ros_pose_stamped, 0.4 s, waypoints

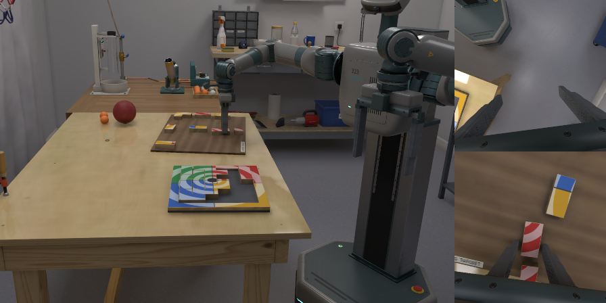R 321 -590 36, -1 0 -100, -52 -85 0, 53. L 603 425 259, 0 0 -100, 0 100 0, 128. Base. Camera 1484 1032 620, -56 -76 -33, -81 58 2
right_pose: {position: {x: 0.3206, y: -0.5900, z: 0.0359}, orientation: {x: 0.963, y: -0.270, z: -0.003, w: 0.001}}
right_gripper: {position: 0.0532}
left_pose: {position: {x: 0.6027, y: 0.4253, z: 0.2589}, orientation: {x: 0.000, y: -1.000, z: 0.000, w: 0.001}}
left_gripper: {position: 0.1280}
base: {forward: 0.0000, left: 0.0000, turn_left: 0.000}

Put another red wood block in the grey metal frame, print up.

right_pose: {position: {x: 0.3208, y: -0.5901, z: 0.0340}, orientation: {x: 0.963, y: -0.270, z: -0.002, w: 0.001}}
right_gripper: {position: 0.0262}
left_pose: {position: {x: 0.6025, y: 0.4259, z: 0.2588}, orientation: {x: 0.000, y: -1.000, z: 0.000, w: 0.000}}
base: {forward: -0.0001, left: 0.0001, turn_left: 0.001}
